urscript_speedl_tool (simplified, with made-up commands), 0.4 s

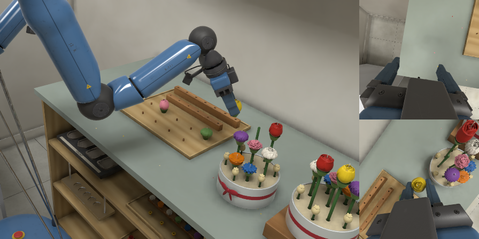R 202 544 991, 50 87 -1, -1 0 -100, 33. L -377 545 1374, 27 91 31, 69 4 -73, 94. Base. Camera 739, 4 52 86, 100 -8 0

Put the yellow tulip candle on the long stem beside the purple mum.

right: speedl(in_tool([0.143, 0.165, -0.013, 0.00, 0.00, 0.00]), a=5)
right: rq_move(191)
left: speedl(in_tool([0.000, 0.000, 0.000, 0.00, 0.00, 0.00]), a=5)
left: rq_move(0)
set_base([0.000, 0.000, 0.000])
